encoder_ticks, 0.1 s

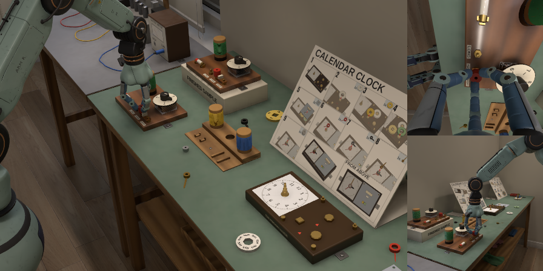R joints -27 33 92 -7 47 57, 461 246 54, 0 -1 -100, 90 -43 0, 16, tips 0 -14 146, 15 8 146, -15 8 146. Torso joints 221. Camera -102 -1228 979, 38 74 -56, 87 -50 -6
1739,2425,3090,1974,2580,2694,16,0,-14,146,15,8,146,-15,8,146,221

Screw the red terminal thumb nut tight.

1739,2424,3090,1975,2577,3028,1,0,-5,142,0,2,139,-1,0,139,221
